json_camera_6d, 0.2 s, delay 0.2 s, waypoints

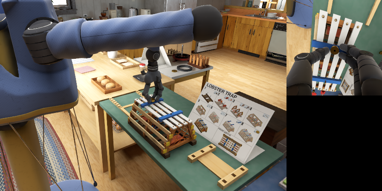R 55 15 1289, 1 88 47, 72 -33 61, 29, tips 0 -26 176, 15 25 178, -15 25 178. Camera 1575, 1 -89 -45
{"arm": {"position": [0.055, 0.015, 1.289], "rotation": [-0.695, -0.329, 0.640, 0.719, -0.333, 0.610], "gripper": 0.029, "thumb": [0.000, -0.026, 0.176], "index": [0.015, 0.025, 0.178], "middle": [-0.015, 0.025, 0.178]}}

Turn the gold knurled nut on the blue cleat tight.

{"arm": {"position": [0.054, 0.013, 1.288], "rotation": [-0.895, -0.216, 0.391, 0.446, -0.424, 0.788], "gripper": 0.029, "thumb": [0.000, -0.027, 0.176], "index": [0.015, 0.025, 0.177], "middle": [-0.015, 0.025, 0.178]}}
